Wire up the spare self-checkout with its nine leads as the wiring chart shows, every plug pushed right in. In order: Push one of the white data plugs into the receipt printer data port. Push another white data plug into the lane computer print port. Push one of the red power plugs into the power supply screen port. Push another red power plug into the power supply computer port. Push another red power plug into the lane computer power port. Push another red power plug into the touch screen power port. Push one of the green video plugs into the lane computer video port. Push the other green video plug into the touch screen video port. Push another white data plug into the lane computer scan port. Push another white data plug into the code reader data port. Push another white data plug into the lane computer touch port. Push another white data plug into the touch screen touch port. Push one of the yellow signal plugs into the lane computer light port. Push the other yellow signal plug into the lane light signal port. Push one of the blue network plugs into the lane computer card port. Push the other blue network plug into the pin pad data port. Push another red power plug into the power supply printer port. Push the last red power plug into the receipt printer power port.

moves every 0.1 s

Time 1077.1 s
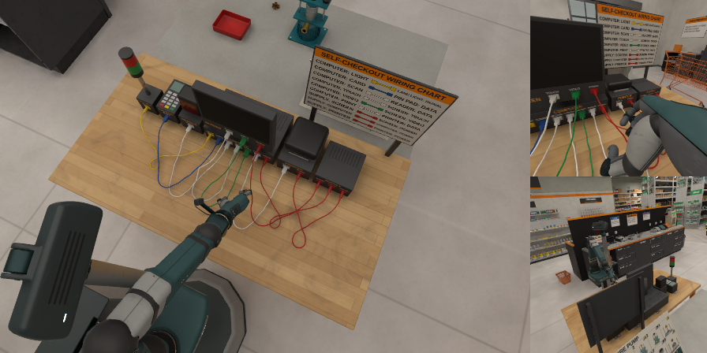C569 R474769335476579556593501538025t517519606i517574608m507544574e428675231

R497500501501499499500
hold
hold
hold
hold
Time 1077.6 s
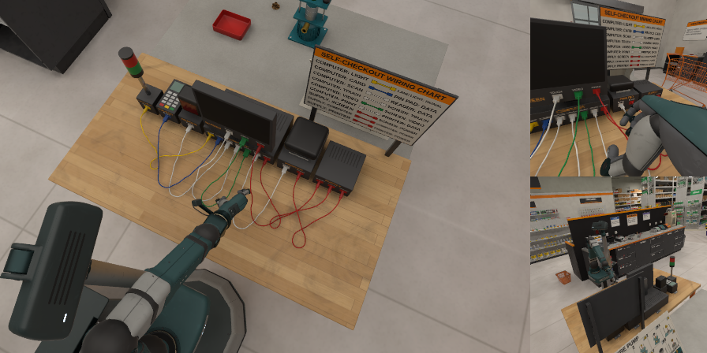C569 R473769336476579557592500539025t517519606i517574608m507544574e428675231

hold
hold
hold
hold
hold
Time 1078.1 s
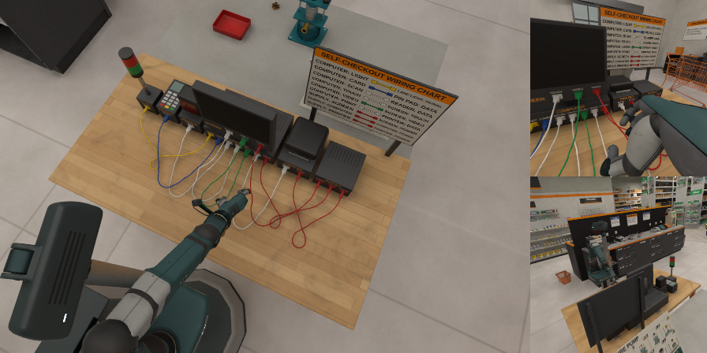C569 R473769336476579557592500539025t517519606i517574608m507544574e428675231

done
